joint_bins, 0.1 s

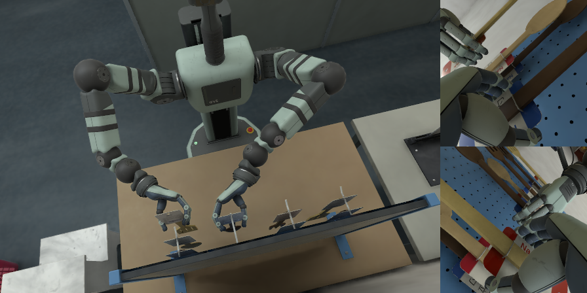R joints 163 27 -14 111 -52 3 -135, 579 -226 313, 99 3 -13, -4 100 -1, 45, tips 12 9 104, 18 70 105, 3 63 104, -10 66 102. L joints 128 18 62 98 8 26 -132, 617 -78 310, 99 -6 -14, 6 100 -1, 44, tips 13 -10 104, 18 -70 105, 4 -64 104, -11 -67 102. Torso joints 620. Base. Camera 722 -81 1044, -42 3 -91, 22 97 -7

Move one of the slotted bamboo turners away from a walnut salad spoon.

128 128 128 128 128 128 128 94 128 128 128 128 128 128 128 128 128 128 128 128 128 128 128 128 128 128 128 90 128 128 128 128 128 128 128 128 128 128 128 128 128 128 128 128
